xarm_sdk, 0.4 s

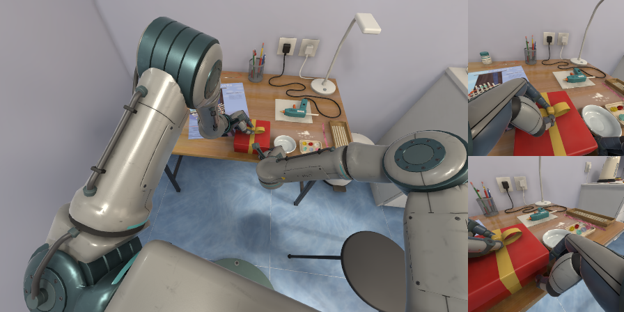R 580 72 14, 38 52 -76, 79 -61 -2, 9, tips 15 28 122, 15 67 123, 6 36 86, -8 31 78, -18 33 70. L 624 149 79, 22 -61 -76, -95 -33 -1, 0, tips 16 -36 122, 16 -62 122, 7 -33 70, -8 -29 64, -17 -31 56. Camera 116 26 653, 53 20 -83, 36 -93 0
right.set_servo_cartesian([580.2, 71.6, 14.1, -178.8, -40.4, 51.9])
right.set_gripper_position(84)
right.move_thumb(15.3, 27.6, 122.2)
right.move_index(15.4, 67.4, 122.9)
right.move_middle(5.9, 36.2, 86.5)
right.move_ring(-8.3, 31.4, 78.0)
right.move_little(-18.5, 32.5, 70.4)
left.set_servo_cartesian([623.6, 148.9, 79.2, -179.4, -40.3, -71.3])
left.set_gripper_position(0)
left.move_thumb(15.8, -35.6, 121.8)
left.move_index(16.0, -62.0, 122.1)
left.move_middle(7.0, -32.8, 70.1)
left.move_ring(-7.7, -28.9, 64.3)
left.move_little(-16.7, -30.6, 56.0)

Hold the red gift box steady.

right.set_servo_cartesian([580.7, 71.9, 12.2, -179.1, -40.3, 52.0])
right.set_gripper_position(0)
right.move_thumb(16.3, 40.8, 118.1)
right.move_index(17.3, 53.8, 119.8)
right.move_middle(6.9, 34.2, 82.5)
right.move_ring(-8.3, 30.3, 74.0)
right.move_little(-16.5, 31.5, 66.4)
left.set_servo_cartesian([622.9, 147.2, 66.4, -179.5, -40.3, -71.3])
left.set_gripper_position(4)
left.move_thumb(17.3, -45.7, 118.5)
left.move_index(17.6, -51.3, 119.3)
left.move_middle(6.9, -32.4, 70.3)
left.move_ring(-8.0, -29.2, 63.0)
left.move_little(-16.1, -30.6, 56.7)
